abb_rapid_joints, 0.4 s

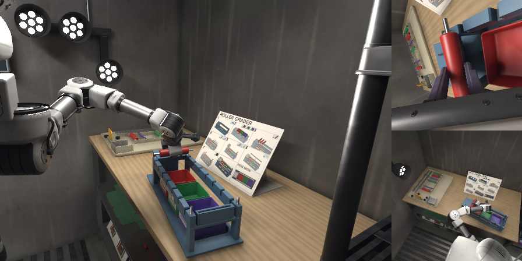R joints -66 107 97 122 122 97 -42, 729 188 159, 36 64 -68, -10 -70 -71, 29. Torso joints 637. Base. Camera 297 -678 516, 51 82 -27, 86 -52 4
MoveAbsJ [-66.3,106.5,97.3,121.8,122.0,96.7,-41.9], vmax, fine, tool0;
g_MoveTo 29.2;
Set_torso [637.2];
Set_base [0.0,0.0,0.0];

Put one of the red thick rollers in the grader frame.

MoveAbsJ [-66.2,106.2,98.0,122.0,122.6,96.6,-42.3], vmax, fine, tool0;
g_MoveTo 1.4;
Set_base [0.0,0.1,0.0];
